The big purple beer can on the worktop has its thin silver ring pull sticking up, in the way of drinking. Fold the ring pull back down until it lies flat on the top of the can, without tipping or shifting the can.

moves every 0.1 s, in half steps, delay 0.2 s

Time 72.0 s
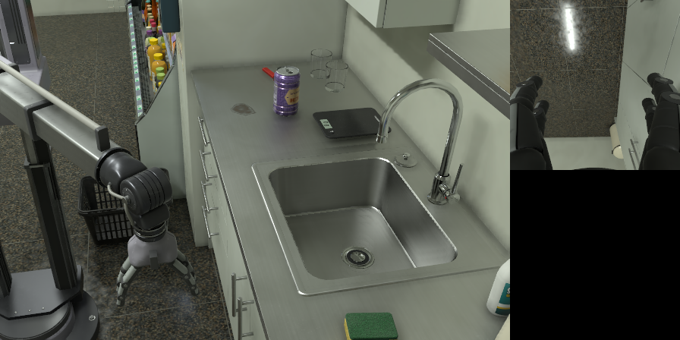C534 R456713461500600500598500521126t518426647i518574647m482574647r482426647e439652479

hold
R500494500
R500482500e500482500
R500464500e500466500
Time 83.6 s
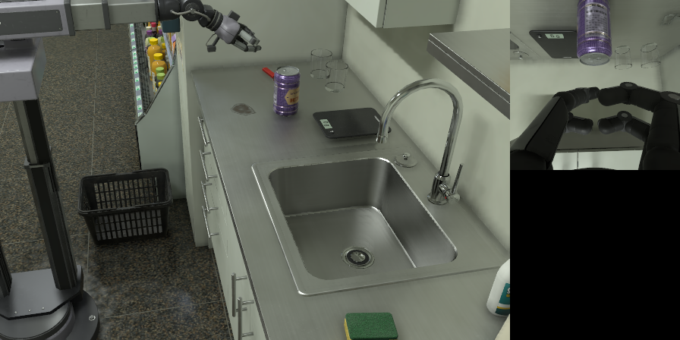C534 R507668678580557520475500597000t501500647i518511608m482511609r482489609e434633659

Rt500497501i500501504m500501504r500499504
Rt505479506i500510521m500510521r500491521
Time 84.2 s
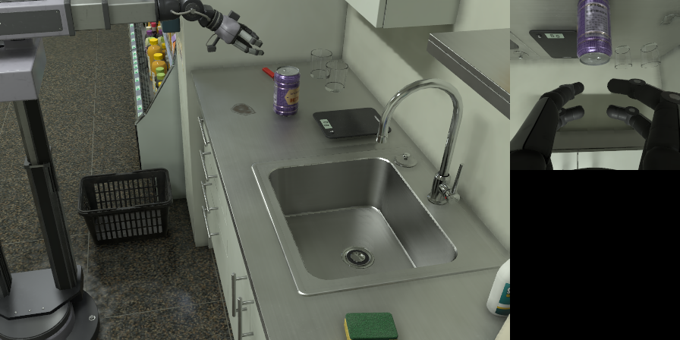C534 R507668678580557520475500597048t508467654i518531639m482531639r482470639e434633659

Rt504488496i500515499m500515498r500485498
hold
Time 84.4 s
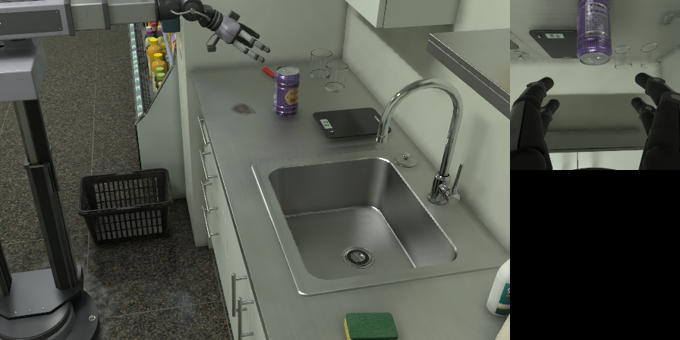C534 R507668678580557520475500597115t515434649i518565648m482566648r482434648e434633659

hold
hold
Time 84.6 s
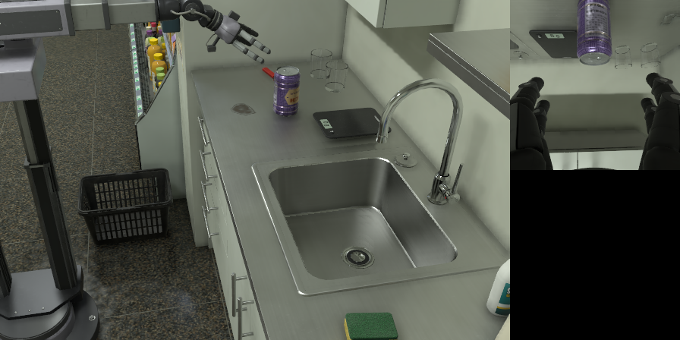C534 R507668678580557520475500597126t517427647i518573647m482573647r482427647e434633659

hold
hold
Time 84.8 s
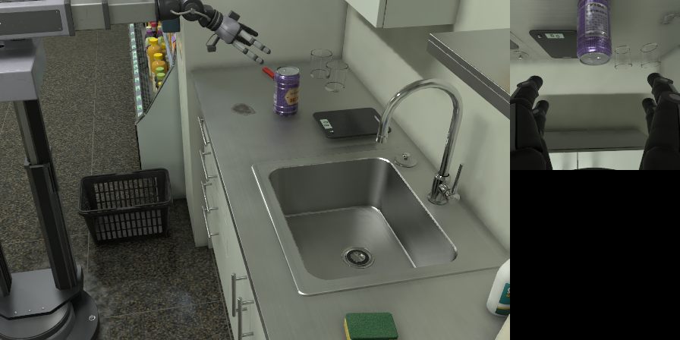C534 R507668678580557520475500597126t519426647i518574647m482574646r482426647e434633659

hold
hold
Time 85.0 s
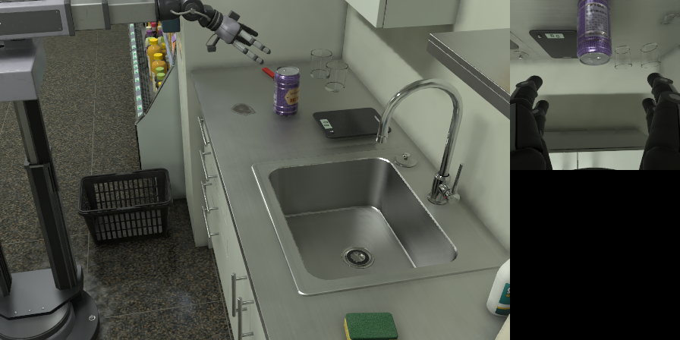C534 R507668678580557520475500597126t519426646i518574647m482574646r482426647e434633659

hold
hold
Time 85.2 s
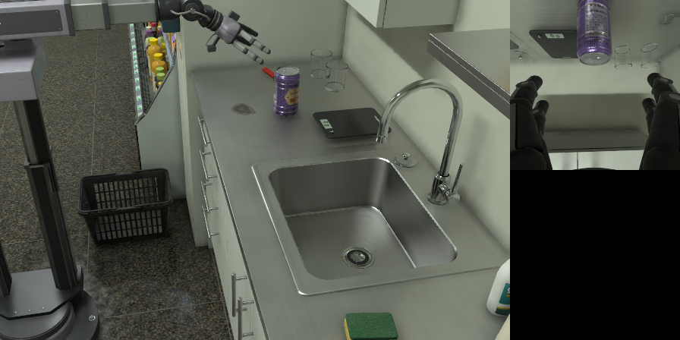C534 R507668678580557520475500597126t519426646i518574647m482574646r482426646e434633659

hold
hold
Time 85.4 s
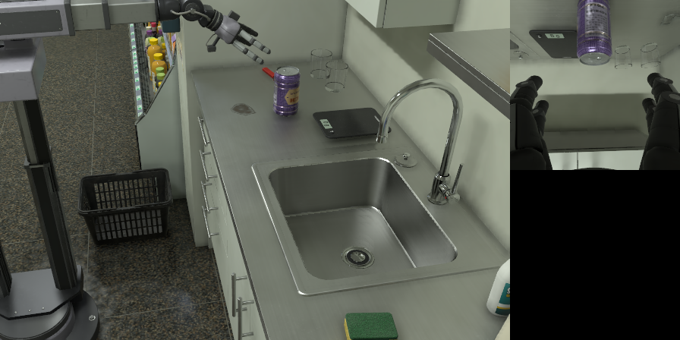C534 R507668678580557520475500597126t519426646i518574647m482574646r482426646e434633659

done
